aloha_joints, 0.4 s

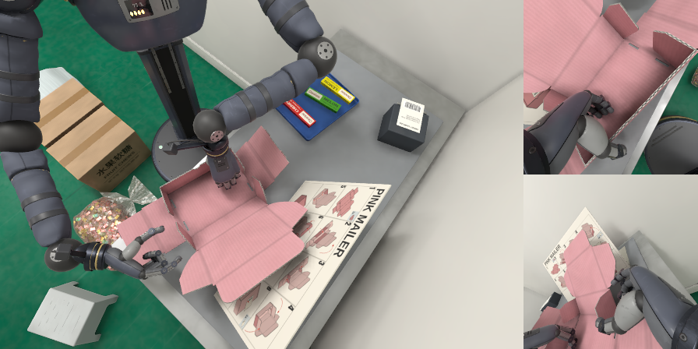R joints 26 35 -25 66 122 -56 -2, 585 -189 946, -16 97 -18, 98 14 -11, 47, tips 15 4 123, 15 89 124, 6 43 75, -10 40 66, -21 39 60. L joints 65 20 -90 102 53 -86 79, 427 3 888, -41 6 -91, -91 6 41, 65, tips 15 -1 124, 20 -80 125, 4 -84 125, -12 -83 122, -28 -85 109. Torso joints 768. Camera 716 -47 1617, -28 21 -94, 44 90 7
[1.141, 0.341, -1.576, 1.775, 0.922, -1.497, 1.374, 0.68, 0.015, -0.001, 0.124, 0.020, -0.080, 0.125, 0.004, -0.084, 0.125, -0.012, -0.083, 0.122, -0.028, -0.085, 0.109, 0.459, 0.617, -0.438, 1.159, 2.128, -0.974, -0.035, 0.49, 0.015, 0.004, 0.123, 0.015, 0.089, 0.124, 0.006, 0.043, 0.075, -0.010, 0.040, 0.066, -0.021, 0.039, 0.060, 0.768]

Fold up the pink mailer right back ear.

[1.126, 0.334, -1.586, 1.748, 0.943, -1.491, 1.354, 0.73, 0.015, -0.003, 0.125, 0.021, -0.087, 0.126, 0.004, -0.088, 0.126, -0.012, -0.083, 0.122, -0.028, -0.085, 0.109, 0.452, 0.611, -0.442, 1.177, 2.121, -0.955, -0.020, 0.50, 0.015, 0.005, 0.123, 0.015, 0.089, 0.124, 0.006, 0.043, 0.075, -0.010, 0.040, 0.066, -0.021, 0.039, 0.060, 0.767]
